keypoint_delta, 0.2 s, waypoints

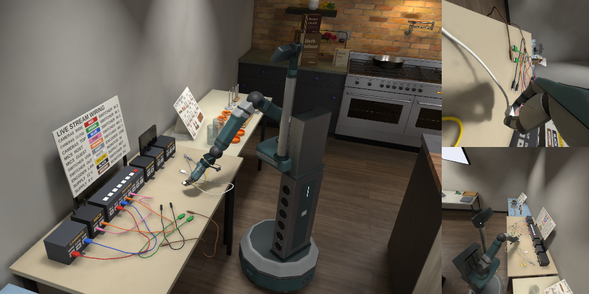R -152 1129 1651, -65 74 20, -30 0 -95, 7, tips 16 31 124, 16 60 125, 7 45 62. Base. Camera 2043, 2 48 88, 100 -3 0

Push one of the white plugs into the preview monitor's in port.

R478533507496500490501500503t502526490i505474489m500500500 B500500500
